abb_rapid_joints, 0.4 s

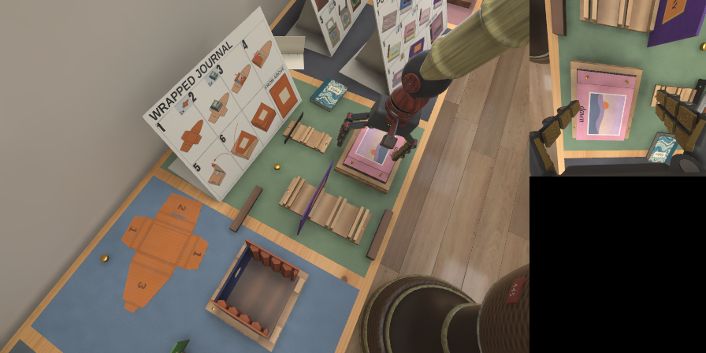R joints 14 45 10 104 7 15 52, 606 -133 74, 12 0 -99, 95 30 11, 132. Torso joints 335. Base. Camera 551 351 747, 29 -34 -89, -79 -61 -3
MoveAbsJ [13.9,44.6,9.9,103.8,6.8,15.1,52.2], vmax, fine, tool0;
g_MoveTo 132.0;
Set_torso [334.6];
Set_base [0.0,0.0,0.0];

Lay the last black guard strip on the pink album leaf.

MoveAbsJ [14.8,35.8,26.1,96.0,42.4,8.7,1.8], vmax, fine, tool0;
Set_base [0.0,-0.1,0.0];
